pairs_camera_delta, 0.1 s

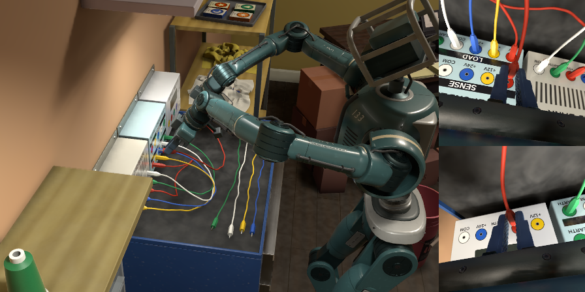R -107 -102 1870, -59 60 55, -17 57 -80, 13. L -149 7 1640, -59 61 53, -16 56 -81, 13. Base. Camera 1082, 3 -82 -57

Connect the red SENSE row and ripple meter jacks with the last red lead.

R: position x=-1 y=+1 z=+0 rotation rx=+0.2 ry=-0.5 rz=+0.3 grip=-13 | L: position x=-3 y=+0 z=+0 grip=-13 | base forward=+0 left=+0 turn_left=+0.0
